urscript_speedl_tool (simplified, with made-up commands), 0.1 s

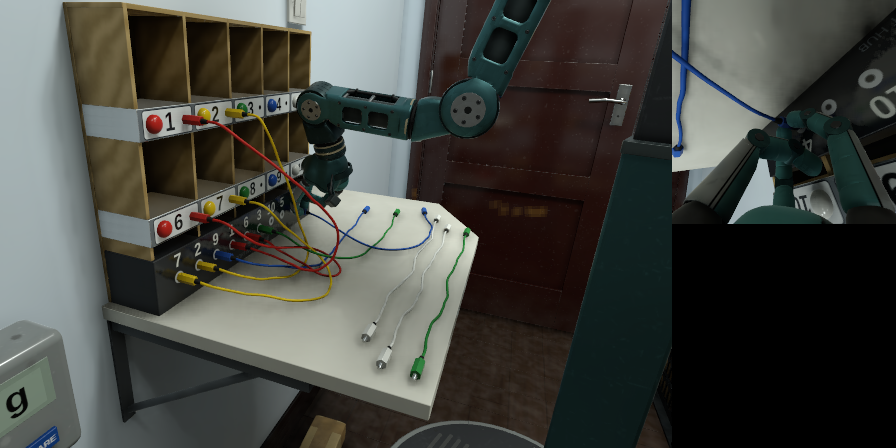R -54 309 912, -37 85 38, -87 -46 18, 19, tips 0 30 106, 11 6 150, -10 6 150. Base. Camera 353, 1 35 94, 100 -4 0

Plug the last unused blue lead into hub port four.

speedl(in_tool([0.001, 0.003, -0.002, 0.00, 0.00, 0.00]), a=5)
rq_move(222)
set_thumb([0.000, 0.000, 0.000])
set_index([0.000, 0.000, 0.000])
set_middle([0.000, 0.000, 0.000])
set_base([0.000, 0.000, 0.00])
